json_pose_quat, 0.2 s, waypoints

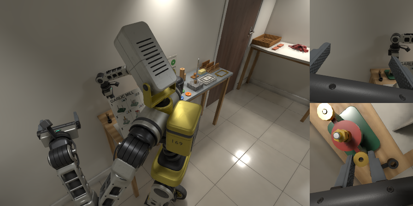R 534 -271 139, -20 -16 -97, -62 79 0, 26. L 396 219 439, 79 -62 -7, -62 -78 -8, 110. Base. Camera -168 489 898, 33 -70 -63, -91 -41 -3
{"right": {"position": [0.534, -0.271, 0.139], "rotation": [0.124, 0.323, -0.937, 0.045], "gripper": 0.026}, "left": {"position": [0.396, 0.219, 0.439], "rotation": [0.196, 0.681, -0.267, 0.653], "gripper": 0.110}, "base": [0.000, 0.000, 0.000]}

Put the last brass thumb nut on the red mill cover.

{"right": {"position": [0.534, -0.271, 0.134], "gripper": 0.000}}
